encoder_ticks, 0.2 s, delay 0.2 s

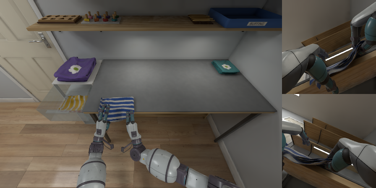R joints 29 19 -68 83 -118 -71 130, 573 84 810, 98 20 -6, 6 1 100, 0, tips 21 45 154, 30 65 156, 4 66 155. L joints 5 -2 12 85 157 -56 -151, 594 231 797, 98 -20 -5, -5 1 -100, 119, tips 21 12 152, 30 -128 154, 5 -128 154. Torso joints 521. Base. Head 0 49. Camera 163 0 1492, 66 0 -75, 0 -100 0
2379,2263,1273,2995,704,1238,3528,0,21,45,154,30,65,156,4,66,155,2104,2030,2189,3016,3832,1408,325,119,21,12,152,30,-128,154,5,-128,154,521,0,0,2048,2048,2602

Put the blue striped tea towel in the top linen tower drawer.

2379,2263,1273,2994,704,1238,3529,0,27,87,134,28,36,142,7,53,148,2085,2048,2171,3044,3862,1425,313,119,22,12,152,30,-128,154,6,-128,154,521,0,0,2048,2048,2601
